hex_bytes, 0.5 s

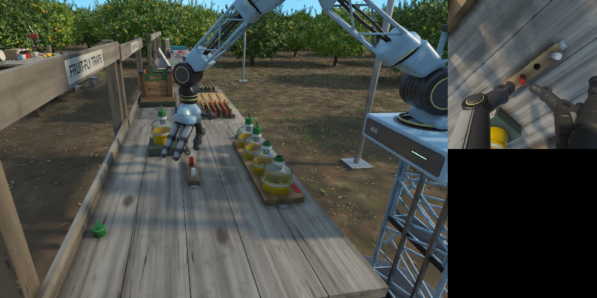R -116 421 1010, 2 100 0, -53 1 -85, 28, tips 0 -27 176, 30 125 157, 0 24 178, -30 121 160. Base. Camera 518, 1 39 92, 100 -1 0

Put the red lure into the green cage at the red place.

7EA80D8637F47E1801D138008008008008008008008008008007F180D800800800
